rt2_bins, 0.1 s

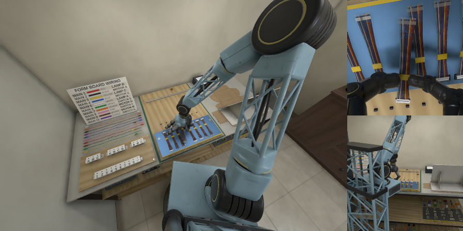R 460 200 55, 1 1 -100, -30 96 0, 12, tips 0 -20 158, 30 116 164, 0 15 160, -30 114 166. Base. Head 7 54. Camera 13 212 827, 59 7 -81, 12 -99 0

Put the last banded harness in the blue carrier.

0 127 125 124 128 127 140 240 128 128 128 128 128 128 128 128 128 128 128 128 128 128 128 128 128
